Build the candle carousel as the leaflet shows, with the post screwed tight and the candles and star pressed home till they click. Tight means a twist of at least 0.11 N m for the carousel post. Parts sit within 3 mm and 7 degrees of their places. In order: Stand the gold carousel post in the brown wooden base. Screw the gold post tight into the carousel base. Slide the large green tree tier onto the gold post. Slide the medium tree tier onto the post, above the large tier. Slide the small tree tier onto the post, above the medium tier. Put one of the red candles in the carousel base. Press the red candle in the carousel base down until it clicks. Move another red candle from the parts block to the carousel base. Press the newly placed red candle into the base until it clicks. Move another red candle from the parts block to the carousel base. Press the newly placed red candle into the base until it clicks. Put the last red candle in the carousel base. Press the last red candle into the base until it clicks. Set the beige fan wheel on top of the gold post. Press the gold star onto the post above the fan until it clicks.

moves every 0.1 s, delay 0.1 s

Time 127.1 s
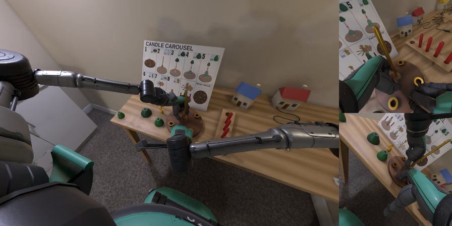C550 R499610300500600502509497600096t515488623i521606624m504606625r487607622l472604602e581544270 L509606331531591473438499422018t516476624i515433625m507455562r490457556l478458551e403529306 E523542

L500500502500491499500
L500500502
hold
Li500498501m500501505r500502505l500502504
L500501501500501501500t499496501i500502501m500501512r500503510l501503508
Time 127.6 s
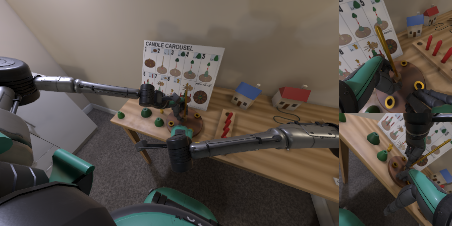C550 R499610300500600502509498600096t515488623i521606624m504606625r487607622l472604602e581544270 L509606331535591478448499415017t516476624i515433624m507455562r490457556l478458551e401532304 E523542

L500502502500503501500
L501502502500504501500t499496500i500505500
L501501502500504500500t500497500i500503500
L500500501500507500500t500494498i500505498m499500500
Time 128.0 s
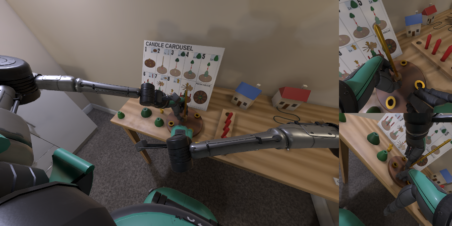C550 R499610300500600502509497600096t515488623i521606624m504606625r487607622l472604602e581544270 L509606332533591476444499417013t515473625i515435626m507456574r490460566l479461559e402532305 E523542

L500501501500511500500t501488497i501510497m500500497r500500497l500499498
L501501501500516500500t501484495i502515495l501500497
L501500501500520500500m500500497l501500497
Rm500498502 L501500502500522500500i503515496m500500497r500500497l501499497e509501506
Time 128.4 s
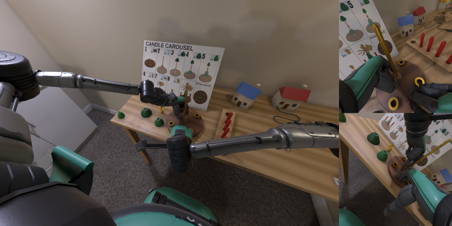C550 R499610300500600502509497600096t515488623i521606624m504606625r487607622l472604602e581544270 L509606332529591472432499426011t515471624i515435625m506456572r490460564l479461557e403529306 E523542

L502500503500526501500m500500497l501499498e506516505
L502500502500531500500m500500497r500500497l500500498
L502500502500534499500m500500497r500499497l500500498
L503500502500538500500
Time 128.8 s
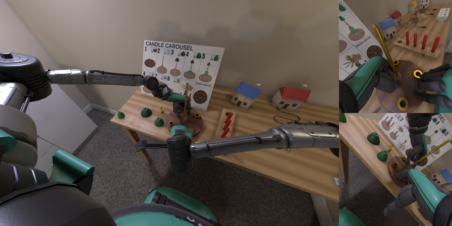C550 R499610300500600503509497600096t515488623i521606624m504607625r487607622l472604602e581544270 L509606332516592463410498457010t515471624i516435625m507456569r490460561l479460555e407534309 E523542

L503500501499543500500m500500497r500499497l500499498
L504500500499545500500
L503500500500545500500i501516495m500500497r500499498
L502500499500544500500m500499498l500499499e554503512
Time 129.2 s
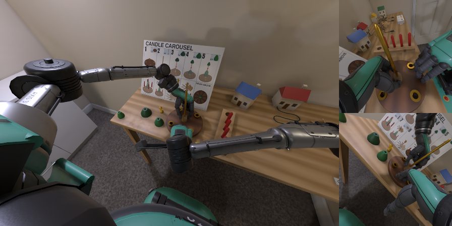C550 R499610300500600503509497600096t515488623i521606624m504606625r487607622l472604602e581544270 L510606332492591460402499518010t515471624i516435626m507456565r490459558l478460552e423540316 E523542

L502500499500544500500
L502500499500545500500m500499499r500499499l500499499
L501500498500545501500e555497500
Rm501498501 L501500498500545501500
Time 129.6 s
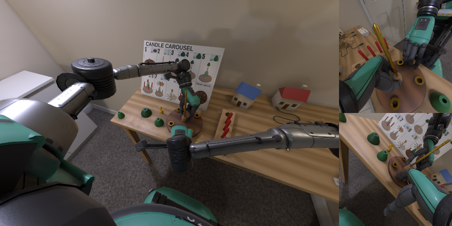C550 R499610300500600503509497600096t515488623i521606624m504606626r487607622l472604602e581544270 L510606332470591473434500575011t515471624i515435625m507455563r490458557l478459551e447543320 E523542

L500500498500545501500
L499500497500544501500e533494494
L499500497501544500500
L499500498500545500500
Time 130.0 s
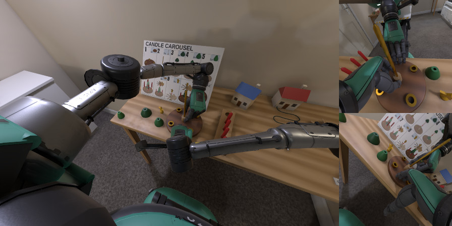C550 R499610300500600503509497600096t515488623i521606624m504607625r487607622l472604602e580544270 L510606332459591498495500600011t514471624i515435625m507455563r490458556l478458551e465540318 E523542

Rm500498501 L498499498500544500500e512489498
L498499499500537500500
L498499500500527501500
L499499500500515501500
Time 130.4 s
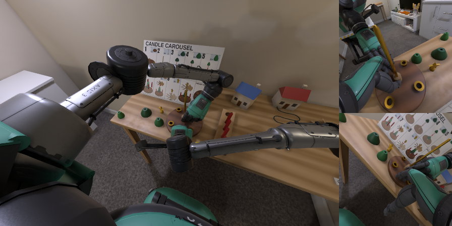C550 R499610300500600502509498600096t515488623i521606624m504607625r487607622l472604602e581544270 L510606332466591523556500583011t514471624i515435625m507455563r490458556l478458551e470536317 E523542

Rm500497502 L500499500500505500500
R501506499m500496502 L500499500
hold
hold
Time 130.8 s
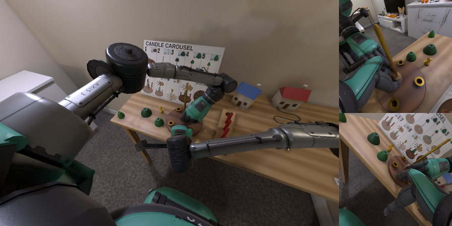C550 R499610300500600503509497600096t515488623i521606624m505608625r487607622l472604602e581544270 L509606332469591527566500575011t514471624i515436625m507455563r490458556l478458551e470535316 E523542

Rm499495502
Rm499494502
L500498499
Lt503485496r499499500
Rm499494502
Rm499494502
Rm499493502
L501499500500499500500t501491498i501508498
L501499500500496500500t500499500i500501500
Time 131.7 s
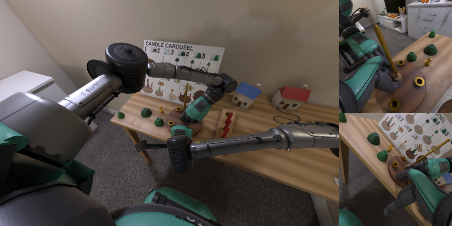C550 R499610300500600503509497600096t515488623i521606624m504607625r487607622l472604602e581544270 L509606331469591527566500575011t514472624i515436625m507455563r489457556l478458551e470535316 E523542

L500498501500489500500t500501500i500499500
L500499502500480500500t500502500i500499500
Rm500493503 L501500503500469500500t501502500i500498500e498506500
Rm500492503 L501501504500457500500t501502500i500497500
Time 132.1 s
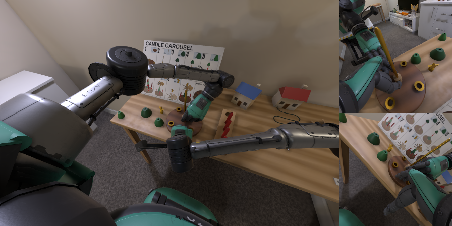C550 R499610300500600503509497600096t515488623i521606624m504607625r487607622l472604602e581544270 L510605332463591520547500588015t514474624i515434626m507455563r489457556l478458551e470537317 E523542

L500501505500450499500t501504500i500495500m500500502r500501502l500501501
L499501506500447499500t500503500m500502507r501502506l501502505e471506507
L498500506500447500500m500502507r500501504l500501504e461502507
Rm500492502 L498500505500447500500m500501508r500503504l501501503e449501506
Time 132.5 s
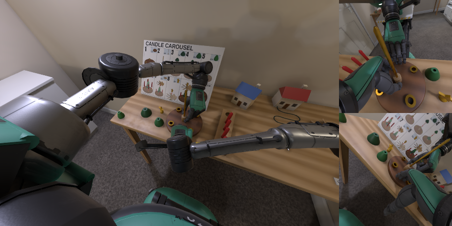C550 R499610300500600503509497600096t515488623i521606624m504607626r487607622l472604602e581544270 L510605332460591490474499597020t515477624i515430626m507456567r490459560l478460554e463540318 E523542

Rm500492501 L498500504500447499500m500500502r500502503l500500502e439499503
L497500503500447499500m500500502r500502503e433497498
L496499502501447499500m500500502l500500502
L496499501501447499500r500500502e433493486
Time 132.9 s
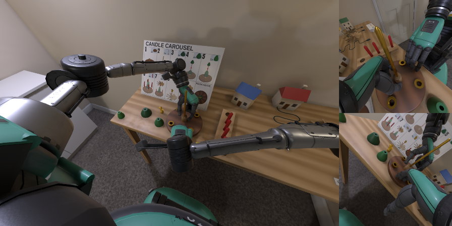C550 R499610300500600503509497600096t515488623i521606624m504606625r487607622l472604602e581544270 L509606333478591465413498549020t514478624i515429626m507457571r490461564l478460556e439540319 E523542

L496500500500447499500l501500502e437489480
L495501500501448499500m499500501r500499501e446487478
L496500499501453499500r500499501e458485479
L498499497500464499500l500500501e473482485
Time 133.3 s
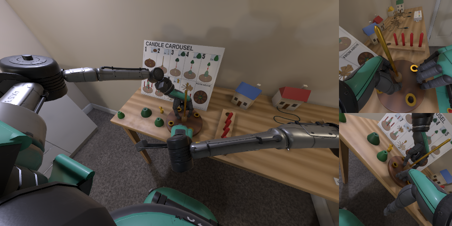C550 R499610300500600503509497600096t515488623i521606624m504607625r487607622l472604602e581544270 L509606333509592461404498473020t514478624i515429626m506457574r490461565l479460558e413536312 E523542

L499499497500473499500t501499500
L499500499500477500500l500501501
Rm500491503 L499500499500478500500
L499501498499477500500e490505493
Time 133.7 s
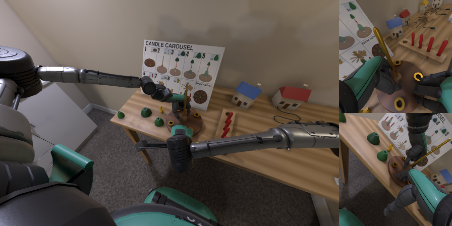C550 R499610300500600503509497600096t515488623i521606624m504607625r487607622l472604602e581544270 L508605332525592468422499437020t515477624i515429626m506457574r490460566l478461559e405528307 E523542

L499500498499475499500e488519491
L499500501500478499500
L500499502501488500500
hold
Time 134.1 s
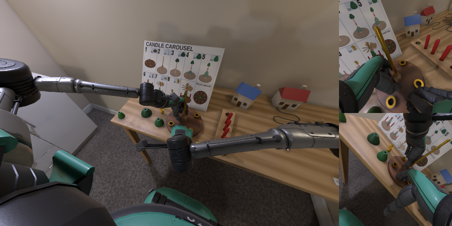C550 R499610300500600503509497600096t515488623i521606624m504607625r487607622l472604602e581544270 L509606332534591477446499416019t515477624i515429626m506457574r490460566l478461560e401533304 E523542

L500500502500500500500
hold
L500500501
hold
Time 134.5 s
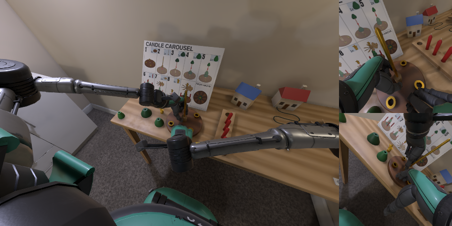C550 R499610300500600503509497600096t515488623i521606624m504607626r487607622l472604602e581544270 L509606332534591478447499416019t515477624i515429626m506457574r490460566l478461560e401533304 E523542

Rm500491502
L500501501
L500502501
Rm500491501
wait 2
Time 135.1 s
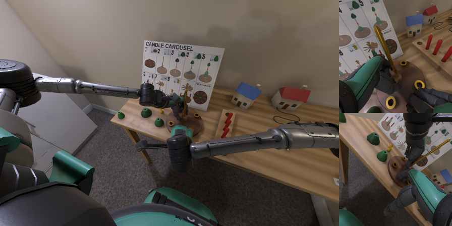C550 R499610300500600503509497600096t515488623i521606624m504606625r487607622l472604602e581544270 L509606332534591478446499416019t515477624i515429626m506457574r490460566l478461560e401534304 E523542

L501501500500501500500t500495500i500506500
L501501500500502500500
L500501500500503500500t500495500i500506500
Rm500491503 L500501500500505500500t500496500i500505500
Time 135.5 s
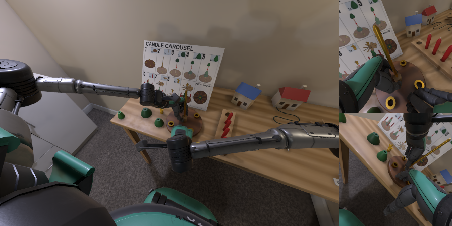C550 R499610300500600503509497600096t515488623i521606624m504606625r487607622l472604602e581544270 L509607332534591477445499417013t515473624i515434626m506457574r490460566l478461560e401534304 E523542

L501501500500509500500t500498499i500505499
L501501501499513500500t500492498i501510497m500499498r500499498l501499498
L501501501499518501500t500487496i502516495m501500497r500500497
L501500502500521501500t501486496i503517495l501500497
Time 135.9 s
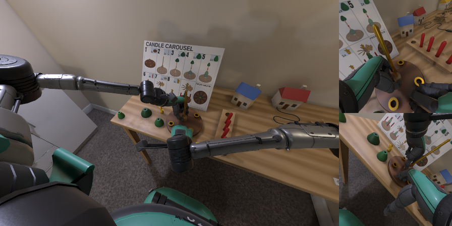C550 R499610300500600503509497600096t515488623i521606624m504607625r487607622l472604602e581544270 L509607332530591471432499426011t516471624i515435626m506456573r490460565l479461559e402532305 E523542

L501500502500524500500t501485496i503517495m500500497r500500497l500500497
Rm499491502 L501500501500528500500t500485496m500500497r500500497
L502500501500532500500m500500497r500500497l501500498
L503500501500536499500m500500497r500500497l501499498
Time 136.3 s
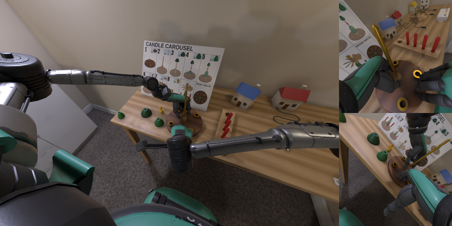C550 R499610300500600503509497600096t515488623i521606624m504607625r487607622l472604602e581544270 L509607332516591463410498457010t516471624i516436626m506456569r490460561l479460555e407532308 E523542

L503500501500540499500
L503499500500543499500m500500497r500499497l500500498
L504499500500544500500m500500497l500500498e549508518
Rm500491502 L504500499500545500500e554505515
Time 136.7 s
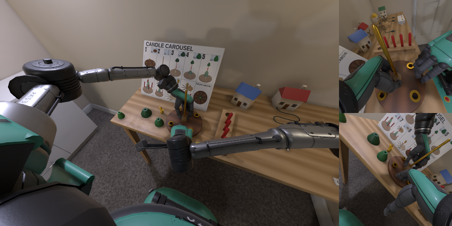C550 R499610300500600503509497600096t515488623i521606624m504606625r487607622l472604602e581544270 L509607332493591460401500516010t516471624i516436626m507456566r490460558l479460553e420540315 E523542

L503500499500545500500e556504511
L503500498500544501500m500499499r499499499l500499499
L502500498500544501500
L502500498501545500500e552499498
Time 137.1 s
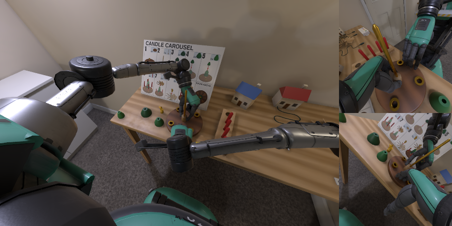C550 R499610300500600503509497600096t515488623i521606624m504606625r487607622l472604602e581544270 L510606332470591472433500574010t516471624i516436626m507456564r490459557l479459551e443541319 E523542

L501500497501545500500m500499499r500498499
L501500497501545501500
L500500497501545501500e533494494
L500500497501545501500
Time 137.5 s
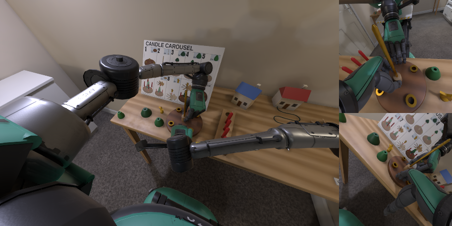C550 R499610300500600503509497600096t515488623i521606624m504606625r487607622l472604602e581544270 L510606332460591497493500600011t516471624i516436626m507455563r490457556l478459551e463541318 E523542

L499499498501545501500
Rm500492502 L498499498501542500500e508489499
L499499499501534500500
L499499500501523500500
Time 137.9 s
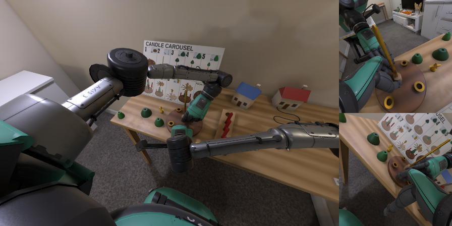C550 R499610300500600503509497600096t515488623i521606624m504606625r487607622l472604602e581544270 L510606332466591522554500584011t516471624i516436626m507455563r490457556l478459551e470538316 E523542

L499499500501511501500
hold
hold
L500499501500500500500
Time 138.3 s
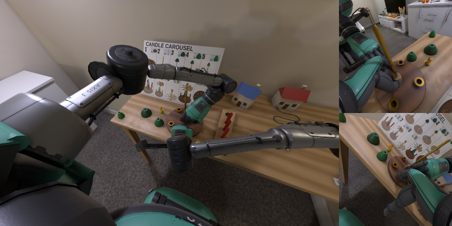C550 R499610300500600503509497600096t515488623i521606624m504606625r487607622l472604602e581544270 L510606332469591527566500575011t515471624i515436626m507455562r490457556l478459551e470536316 E523542

Lt500487496i502514495
L500499501500498500500t500495499i501506499
L500499501500494500500t500501500i500499500
L501499502500485500500
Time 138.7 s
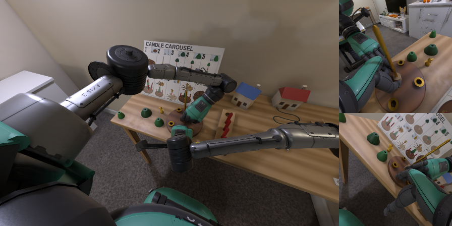C550 R499610300500600503509497600096t515488623i521606624m504606625r487607622l472604602e581544270 L510606332468591526564500577012t515471624i515435626m507455562r490457556l478459551e470536316 E523542

L501500503500476500500t501502500i500499500
Rm501493502 L501501503500464499500t501502500i500499500e497507502
L501501504500453499500t500505500i500496500m500500501
L500500505500448500500t500504500i500495499m500501505r500501502l501502503
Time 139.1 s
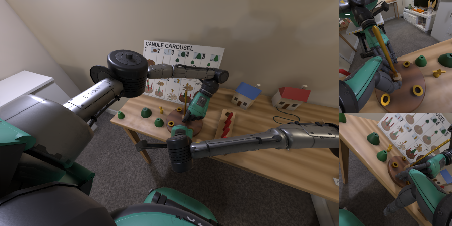C550 R499610300500600503509497600096t515488623i521606624m504606625r487607622l472604602e581544270 L510606332460591511525500597015t515474624i515433626m507455563r490457556l478459551e469539317 E523542

L499501505500448500500m500501506r500502506l500502505e468506507
Rm500493502 L498500505500448500500i500499499m500500506r500501504l500501504e456501507
L497500504500447499500m500500506r500503504l500500502e445500506
L497500503500447499500m500501505r500502504l501500502e436499502
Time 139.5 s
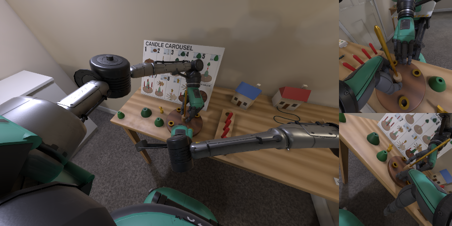C550 R499610300500600503509497600096t515488623i521606624m504606625r487607622l472604602e581544270 L510606333464591480449499586020t515477624i515429625m507455569r490459561l478460555e456541319 E523542

L496500503500447499500m500501504
L496500502500447499500l500500502e431496489
L496499502500447499500r500499502l500500502e434491483
L496500500500448499500e441488479
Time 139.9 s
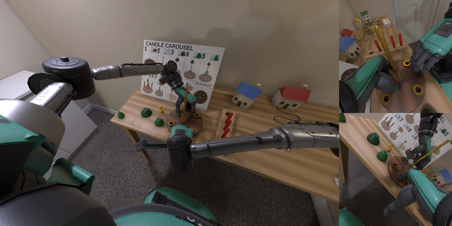C550 R499610300500600503509497600096t515488623i521606624m504606625r487607622l472604602e581544270 L509606333489591460403498523020t515477624i515429625m507457574r490461564l478461557e429540317 E523542

L496501498501449500500e448485477
L497500498501457499500l500500501e464481482
L498500498500469498500
L499500499500475499500
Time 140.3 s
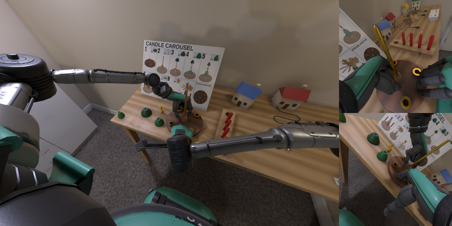C550 R499610300500600503509497600096t515488623i521606624m504607625r487607622l472604602e581544270 L509606333517592463410499456020t515477624i515429625m507457574r490460566l478461559e408534309 E523542

L499500499499476500500
L499500498499476500500e492496494
L499500498499476500500e489513492
L499500499500476500500
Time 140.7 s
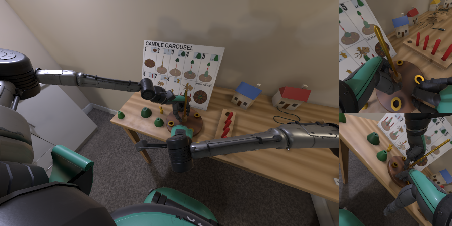C550 R499610300500600503509497600096t515488623i521606624m504606625r487607622l472604602e581544270 L509606332529591471431499428020t515477624i515429625m507457574r490460566l478461559e403529306 E523542

Rm500493502 L499500502501483500500
hold
hold
L500500501
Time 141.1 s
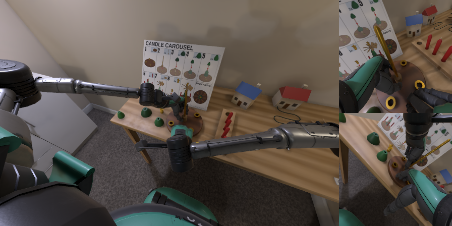C550 R499610300500600503509497600096t515488623i521606624m504606625r487607622l472604602e581544270 L509606332534591478446499416020t515477624i515429625m507457574r490460566l478461559e401534304 E523542

Lt500498500
Rm500494502 L500501500499501500500t500495500i500506500
L501502500499503500500i500509500
L501501500500504500500t500496500i500506500
L500500501500504500500t500496500i500501500
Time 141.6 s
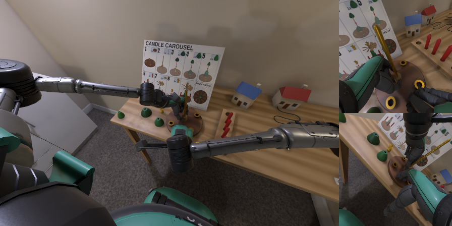C550 R499610300500600503509497600096t515488623i521606624m504606625r487607622l472604602e581544270 L509606332533591476444499417014t515474624i515433625m507457574r490460566l478461559e401534304 E523542

L500501501500508500500t500497499i500502499
L501501501500512500500t500492498i501509498m500500498r500500498l501500498
L501501501500518500500t501487496i502515496m500500497r500500497
L501501502500522500500t501486496i503515496m500500497l501499497e509499506
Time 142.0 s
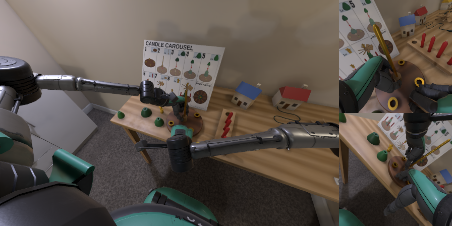C550 R499610300500600503509497600096t515488623i521606624m504607625r487607622l472604602e581544270 L509606332531591473435499424012t515472624i515435625m507456574r490460565l478461559e402532305 E523542

Rm501493501 L502500502500525500500t501486496i503516495m500500497r500500497e507509505
L502500502500529500500m500500497r500500497l501500498e510521506
L502500501500534500500m500500497l500500498
L503500501500539500500m500500497r500500497l500500498
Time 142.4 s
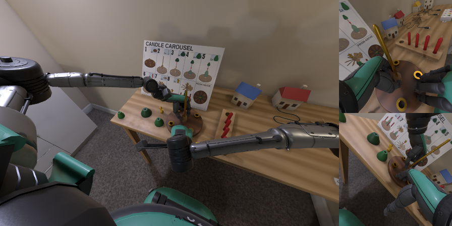C550 R499610300500600503509497600096t515488623i521606624m504607625r487607622l472604602e581544270 L509607332518591464412499453010t516471624i516436625m507456570r490460562l479460556e406536308 E523542

L503500501500542499500
Rm500494502 L503499500500544499500m500500497r500499497l500499498
Rm500494503 L503500499500544500500e550507517
L503500499500544500500t500486496m500500497l500499498
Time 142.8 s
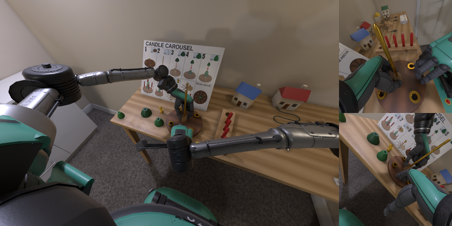C550 R499610300500600503509497600096t515488623i521606624m504606625r487607622l472604602e581544270 L510607332495591459401500513010t516471624i516436625m507456566r490460559l479460554e421543315 E523542

L503499499500545500500m500499498r499499498l500499498
L502500498500545501500e557499506
L502500498500544501500e555493502
L502500498501544500500m500499499r500498499
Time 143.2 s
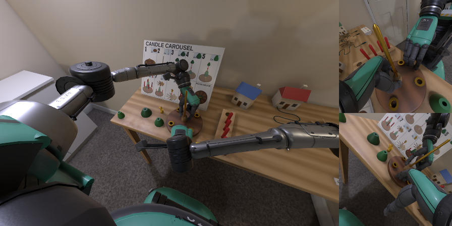C550 R499610300500600503509497600096t515488623i521606624m504606625r487607622l472604602e581544270 L510606332471591471430500571011t516471624i516436625m507456563r490459556l478458551e445544319 E523542

L501500498501545500500
L500500497501545501500e537494493
L499500498501544501500
L499499498501544501500
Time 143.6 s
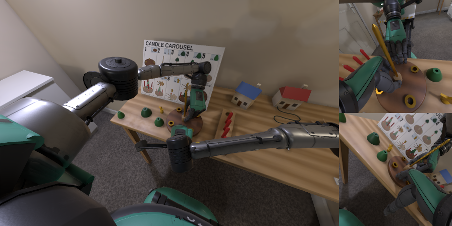C550 R499610300500600503509497600096t515488623i521606624m504606626r487607622l472604602e581544270 L510606332460591495489500599011t516471624i516436625m507455562r490457556l478458551e464542318 E523542

L499499498501545501500e513490497
Rm500494501 L498499499501540500500
L499499500500532500500e504483500
L499499500500521500500
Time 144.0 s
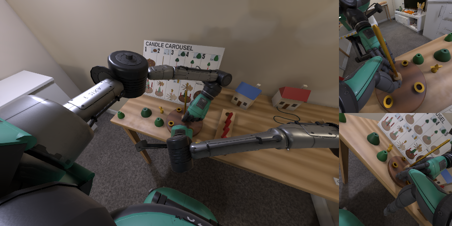C550 R499610300500600503509497600096t515488623i521606624m504606626r487607622l472604602e581544270 L510606332465591521551500586011t516471624i516436625m507455562r490457555l478458551e469539317 E523542

Rm500494502 Le502490500
hold
hold
L500499502500497500500t500489497i501511497
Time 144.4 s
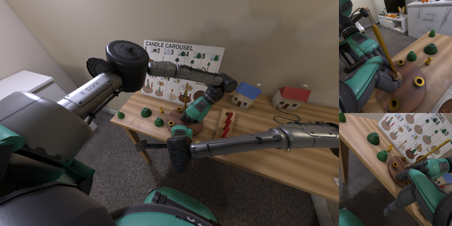C550 R499610300500600503509497600096t515488623i521606624m504607625r487607622l472604602e581544270 L510606332469591527566500575011t515471624i516436625m507455562r490457555l478458551e470534316 E523542

L500499502500493500500t500496499i500504499
L501499502500484500500t500501500i500499500
L501500503500473500500t501502500
L501500504500461500500t502502500i501499500
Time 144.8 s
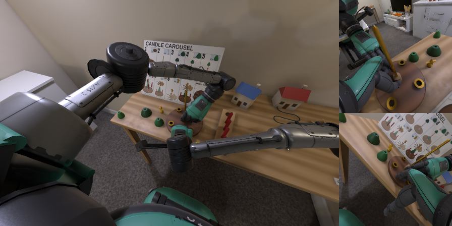C550 R499610300500600503509497600096t515488623i521606624m504607625r487607622l472604602e581544270 L510606332466591523556500583012t514471624i515434625m507455562r490457555l478458551e470535316 E523542

L501501504500452500500t501503500i500499500e488509503
L500501505500448500500t500503500i500497500e478506506
L499500505500448500500t500503500e466505508
L498500505500448500500i500499500e454503508
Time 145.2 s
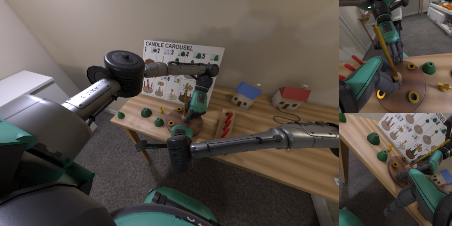C550 R499610300500600503509497600096t515488623i521606624m504607625r487607622l472604602e581544270 L510606332459591497492499600017t515474624i516432626m507455562r490457555l478458551e465539318 E523542

L497500504500448499500m500501504r500502504l500501503e444500506
L497500503500447499500t500501500i500499500m500501506e436498502
L497500503500447499500r500502507l501502506
L496500502500447499500m499500506l500501503e432494489
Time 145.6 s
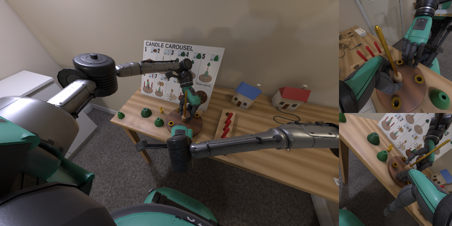C550 R499610300500600503509497600096t515488623i521606624m504606625r487607622l472604602e581544270 L510606333473591469424499565019t515476624i516430626m507456566r490459558l478459553e443540320 E523542

Rm500493503 L495500501500447499500m499500505r500500503l500500503e435489483
L495500499500447499500m500501505r500500502l500500502e441487479
L496501498500450500500m500500502r500500502e452484479
L498500498500461499500m500500502r500500502
